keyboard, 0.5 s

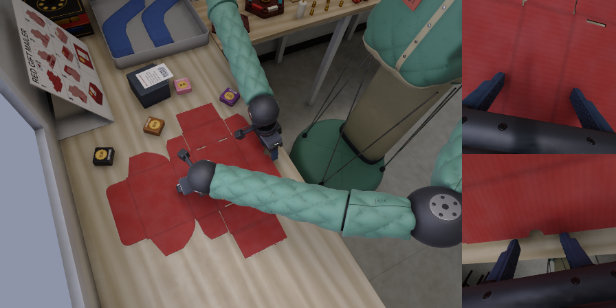R 173 892 525, 23 97 -4, -44 14 89, 60. L -66 896 399, -16 93 34, 90 0 43, 100. Base. Camera 1694, 4 87 49, 100 -5 0

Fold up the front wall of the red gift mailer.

R> a11 r31 s5 q1 x1
